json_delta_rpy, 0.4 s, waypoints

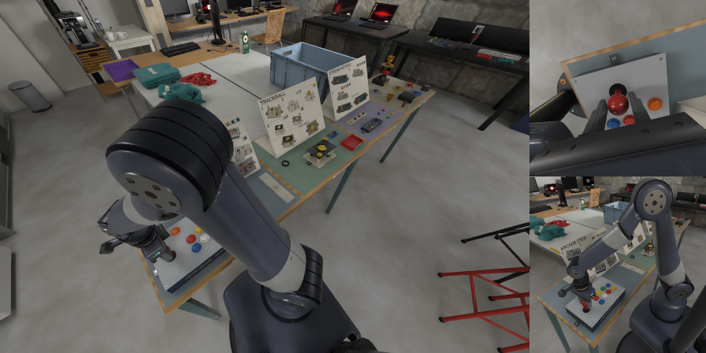R 341 283 103, 0 -1 -100, 98 20 0, 40. Camera 7 115 711, 55 -33 -76, -51 -86 0

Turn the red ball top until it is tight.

{"arm": {"position": {"x": 0.5, "y": -0.3, "z": -0.3}, "rotation": {"roll": 0.2, "pitch": 0.4, "yaw": 9.5}}}
